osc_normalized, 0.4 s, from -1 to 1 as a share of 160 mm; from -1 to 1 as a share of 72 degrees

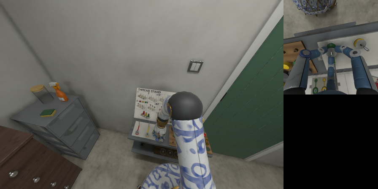R 409 158 46, 0 0 -100, 58 82 0, 22, tips 0 -18 146, 18 10 146, -16 10 145. Base. Camera 21 177 784, 73 23 -65, 30 -95 0

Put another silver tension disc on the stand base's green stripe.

[-0.002, -0.006, -0.062, 0.000, 0.000, 0.000, 0.90, 0.000, 0.000, 0.000, 0.000, 0.000, 0.000, 0.000, 0.000, 0.000, 0.000, 0.000, 0.000]
